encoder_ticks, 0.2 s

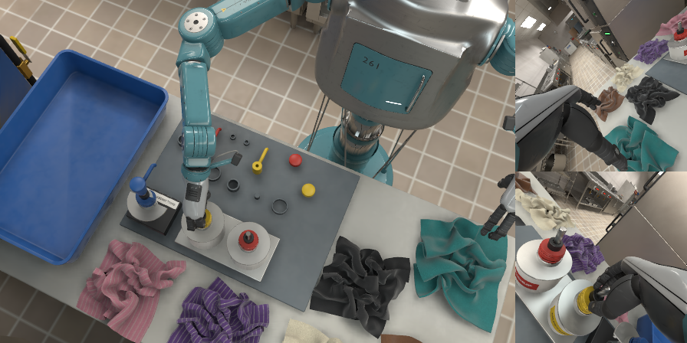R joints 78 45 -78 78 65 -55 25, 616 -275 1066, 0 0 -100, 98 20 0, 22, tips 14 28 124, 24 64 125, 7 66 126. L joints 85 80 -54 134 79 -89 52, 381 318 1243, 0 0 -100, -100 0 0, 96, tips 15 12 123, 21 -106 124, 4 -106 125. Torso joints 423. Base. Camera 868 -6 2198, -34 -16 -93, -43 90 0
2936,2559,1164,2935,2783,1420,2333,22,14,28,124,24,64,125,7,66,126,3015,2961,1436,3575,2950,1037,2637,96,15,12,123,21,-106,124,4,-106,125,423,0,0,2048

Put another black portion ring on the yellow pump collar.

2936,2559,1164,2934,2783,1420,2332,29,14,24,124,24,69,125,7,70,126,3015,2961,1436,3575,2950,1037,2637,96,15,12,123,21,-106,124,4,-106,125,423,0,0,2048
